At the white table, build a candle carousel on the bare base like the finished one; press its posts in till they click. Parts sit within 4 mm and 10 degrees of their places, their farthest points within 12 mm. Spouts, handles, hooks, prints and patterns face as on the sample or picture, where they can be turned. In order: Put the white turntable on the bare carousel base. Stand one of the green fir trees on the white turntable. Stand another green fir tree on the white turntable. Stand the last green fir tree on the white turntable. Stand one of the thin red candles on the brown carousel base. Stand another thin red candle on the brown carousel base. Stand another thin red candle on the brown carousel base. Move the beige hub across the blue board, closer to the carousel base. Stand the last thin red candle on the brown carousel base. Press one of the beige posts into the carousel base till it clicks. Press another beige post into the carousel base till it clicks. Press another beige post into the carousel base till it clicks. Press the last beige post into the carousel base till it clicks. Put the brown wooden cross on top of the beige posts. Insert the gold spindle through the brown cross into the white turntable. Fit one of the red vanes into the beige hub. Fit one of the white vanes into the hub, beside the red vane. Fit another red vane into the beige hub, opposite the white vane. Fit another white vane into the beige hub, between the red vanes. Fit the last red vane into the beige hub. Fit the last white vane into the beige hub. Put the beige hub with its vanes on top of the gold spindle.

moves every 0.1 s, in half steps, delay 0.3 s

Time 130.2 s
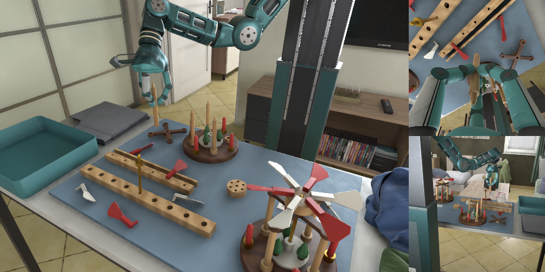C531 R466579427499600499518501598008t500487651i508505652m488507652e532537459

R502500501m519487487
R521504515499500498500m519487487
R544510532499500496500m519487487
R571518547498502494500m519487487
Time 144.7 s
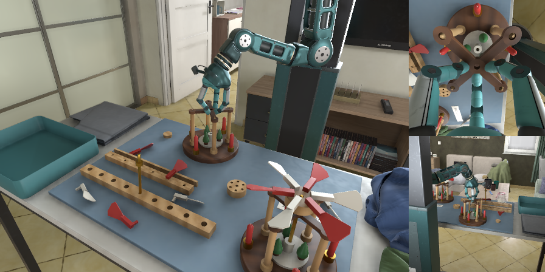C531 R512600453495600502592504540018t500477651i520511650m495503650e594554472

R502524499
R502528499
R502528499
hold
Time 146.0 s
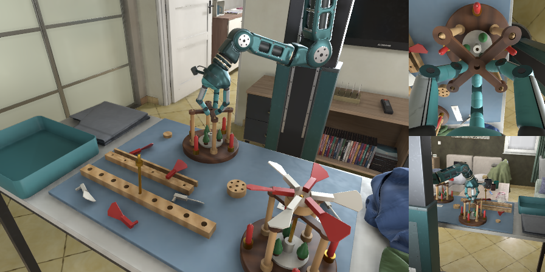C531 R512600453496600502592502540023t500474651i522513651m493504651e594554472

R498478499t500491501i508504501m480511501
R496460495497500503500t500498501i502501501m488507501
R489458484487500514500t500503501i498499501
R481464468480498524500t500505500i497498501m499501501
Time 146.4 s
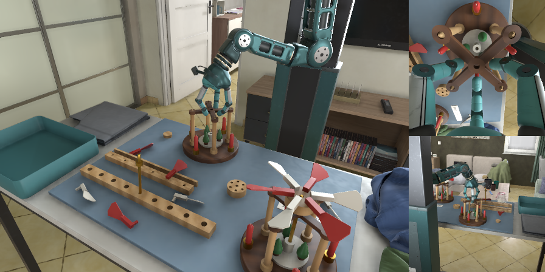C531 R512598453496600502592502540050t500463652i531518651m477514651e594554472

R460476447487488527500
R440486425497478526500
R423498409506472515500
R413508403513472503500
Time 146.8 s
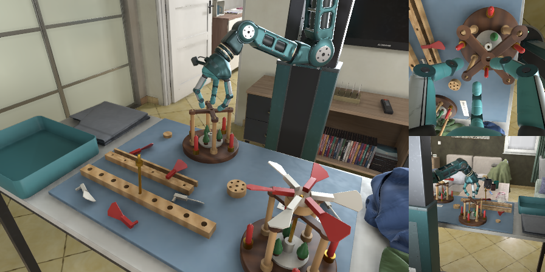C531 R507591446483598492589519542049t500467652i529517653m472516652e595554473

R409512403512474492500
R411510402508478490500
R413504403505480488500
R415500403506482490500
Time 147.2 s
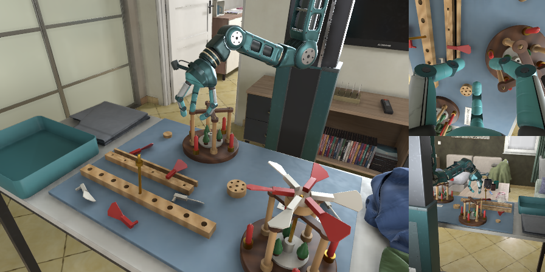C531 R490592427480598495578519560048t500468652i528516653m472516652e574554466

R419498402504484493500
R423500401503486495500
R438506411501488496500
R457512425499490498500
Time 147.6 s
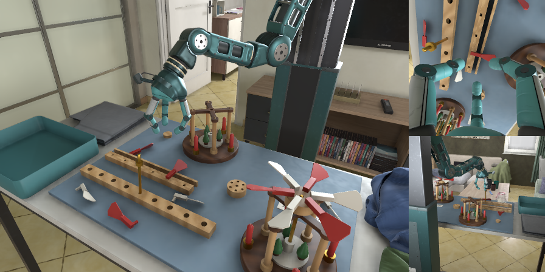C531 R472592406488599498570510571048t500468652i528516653m472516652e549545451

R475514447499494498500
R489510468499496498500
R498506486
hold
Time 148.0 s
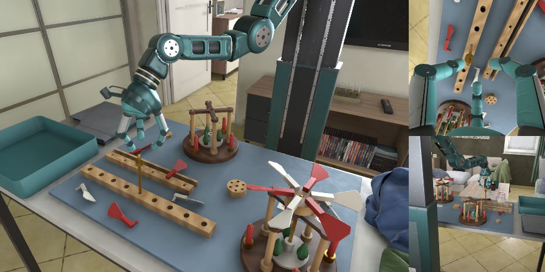C531 R462594389491600498565507576048t500468652i528516653m472516652e534533439

hold
hold
R496520501t500502500i497498500m502499500
R496538499t500504500i495497500m504498500
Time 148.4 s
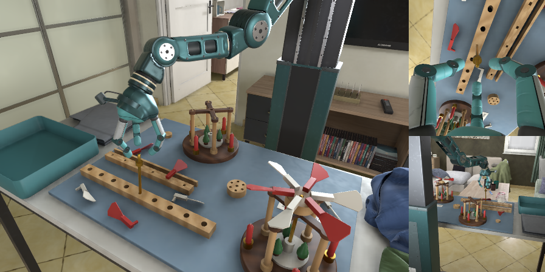C531 R462595387492600498564507576048t500468652i528516653m472516652e533531438

R496544499501500502500m504498500
R494538500t500504500i495497500m504498500
R496528501t500504500i495497500m504498500
R498516501t500504500i495497500m504498500
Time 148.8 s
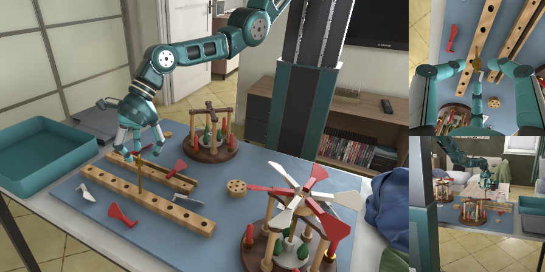C531 R461601387491600498564507576041t500471652i524514653m475515652e531529437

R500508500t500504500i495497500m504498500
Rt500504500i495497500m504497500
Rt500504501i495497500m504497500
Rt500504501i495497500m504497500
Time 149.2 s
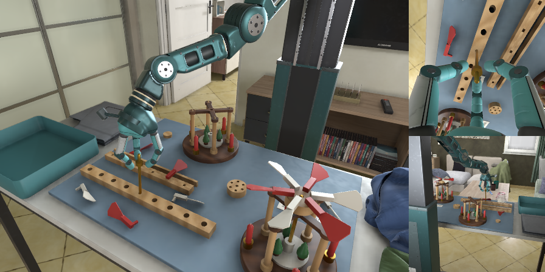C531 R461605387491600498564507576030t500476652i519511653m479512652e530527436

R500500500500502500500t500505500i495497500m504497500
Rt500506500i495497500m505497500
Rt500501500i499499500m505497500
Rt500502499i497498498m501499499
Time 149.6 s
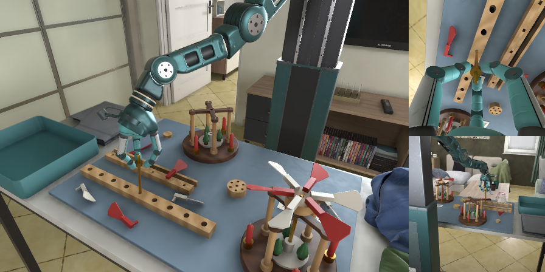C531 R461605387491600498565508576019t500481653i514508653m484509653e530527436

Rt500507497i491495495m507496496
Rt500511494i486492492m511494493
Rt500511495
Rm511494494
R502496499i487492493
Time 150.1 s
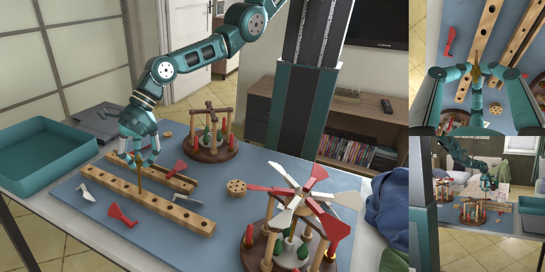C531 R461605387491600498565508576016t500482653i513507653m486508652e530527436

R500484500
R500470500
R501456504
R506450509499500498500t500511495i487492492
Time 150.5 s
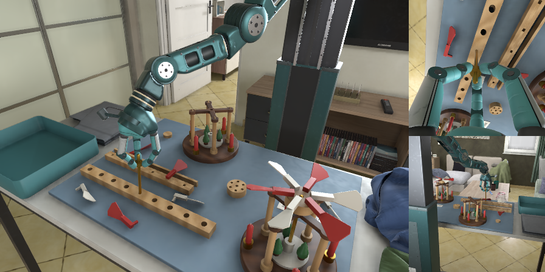C531 R461604387491600498565508576015t500482653i512507653m486508652e530528436

R518452526501500496500t500513494i485491491m513492493
R530456548502500493500t500514494i483490490m514492492
R545458566502500491500t500514493i483489489m515491491
R552454577500502492500i483489489
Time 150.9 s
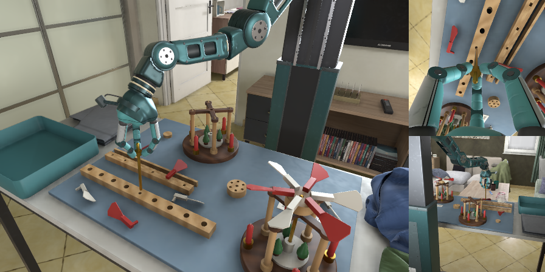C531 R462595390492600498565507576015t500483653i512507653m486508652e534533440

R561452587
R565450592501504496500
R567450594503506495500
R567450592503506495500
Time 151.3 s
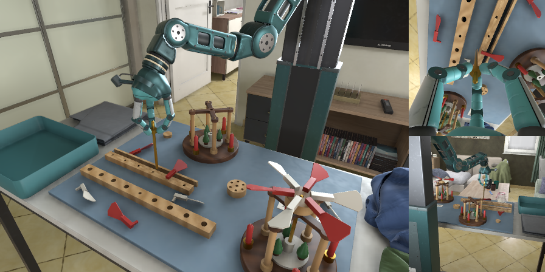C531 R473585405496600498566504575014t500483652i512507653m487508652e544543450

R567450592503508495500
R567450594503510495500
R569452593503512495500
R569456593505512496500i483489490
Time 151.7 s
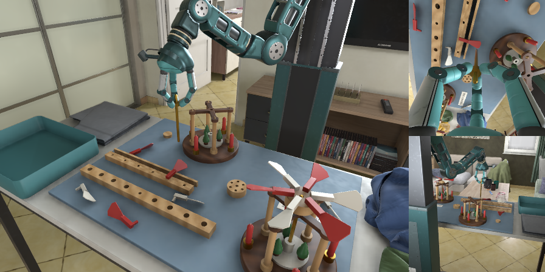C531 R487574425498600499569502572014t500483652i512507653m487508652e554549459

R569464591503516497500i483489490
R563476584501520498500i483489490
R550490567500520500500i483489489
R535502546500516500500i483489489
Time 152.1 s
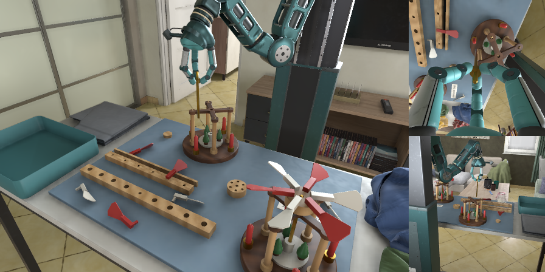C531 R502565445500600501576500565014t500483652i512507653m487508652e563552466

R517506524500510500500i483489489
Ri483489489
R498500501i484489489m514491492
Ri484489489m514491492
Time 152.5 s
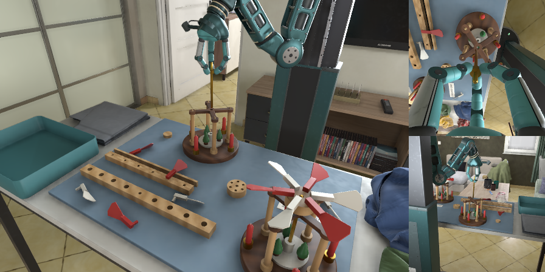C531 R510564455499600500583501556014t500483652i512507653m487508652e571554469

R500500500i484489490m514491492
R501504502501500502500i484489490m514491492
R502510501504500505500i484489490m514491492
R502510501i484488490m514491492
